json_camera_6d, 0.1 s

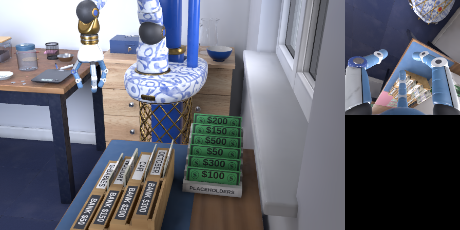R -281 -104 1336, -2 93 37, 98 9 -17, 59, tips 0 -45 147, 29 17 147, -29 17 147. Base. Camera 650, 1 -92 -39
{"arm": {"position": [-0.281, -0.104, 1.336], "rotation": [0.191, -0.360, 0.913, 0.981, 0.085, -0.172], "gripper": 0.059, "thumb": [0.000, -0.045, 0.147], "index": [0.029, 0.017, 0.147], "middle": [-0.029, 0.017, 0.147]}, "base": [0.000, 0.000, 0.000]}

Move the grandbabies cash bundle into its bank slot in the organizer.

{"arm": {"position": [-0.281, -0.104, 1.335], "rotation": [0.192, -0.359, 0.913, 0.981, 0.085, -0.172], "gripper": 0.037, "thumb": [0.000, -0.033, 0.147], "index": [0.018, 0.011, 0.147], "middle": [-0.018, 0.011, 0.147]}, "base": [0.000, 0.000, 0.000]}
